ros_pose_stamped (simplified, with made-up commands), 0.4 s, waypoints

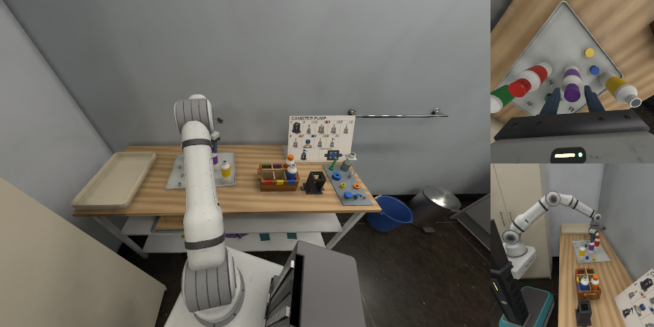R 362 -580 167, -1 0 -100, -96 29 1, 46. Base. Head -72 43. Camera -51 70 751, 22 -70 -68, -95 -31 0
pose: {position: {x: 0.3624, y: -0.5804, z: 0.1669}, orientation: {x: 0.594, y: -0.804, z: -0.003, w: 0.001}}
gripper: {position: 0.0465}
base: {forward: 0.0000, left: 0.0000, turn_left: 0.000}
head: {pan: -1.258, tilt: 0.751}

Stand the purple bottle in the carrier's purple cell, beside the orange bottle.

pose: {position: {x: 0.3622, y: -0.5799, z: 0.1624}, orientation: {x: 0.594, y: -0.804, z: -0.002, w: 0.001}}
gripper: {position: 0.0065}
